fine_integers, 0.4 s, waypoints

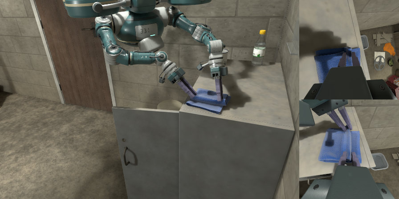R 456 92 942, 60 43 -67, 55 -83 -4, 16. L 550 174 945, 43 -11 -89, 54 -76 36, 16. Camera 1237 -397 1435, -82 29 -49, 36 93 -7
45645,9211,94191,-25421,-7464,-11099,1629,55013,17390,94458,26731,9301,5575,1626

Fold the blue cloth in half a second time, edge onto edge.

47242,7133,94392,-25429,-7465,-11094,4951,56518,15404,95110,26180,9132,6276,5043
